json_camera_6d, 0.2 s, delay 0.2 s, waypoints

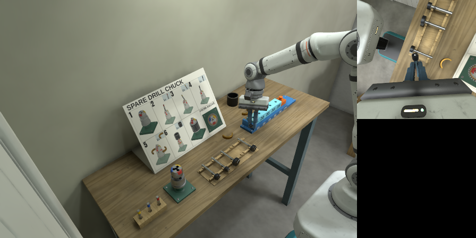R 307 25 1042, 4 94 33, -90 -11 42, 9. Base. Camera 1690, -9 -78 -61
{"arm": {"position": [0.307, 0.025, 1.042], "rotation": [-0.432, 0.312, -0.847, -0.901, -0.110, 0.419], "gripper": 0.009}, "base": [0.000, 0.000, 0.000]}

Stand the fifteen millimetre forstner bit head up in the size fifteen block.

{"arm": {"position": [0.326, -0.009, 1.066], "rotation": [-0.706, -0.168, -0.688, -0.581, -0.419, 0.698], "gripper": 0.000}, "base": [0.000, 0.000, 0.000]}
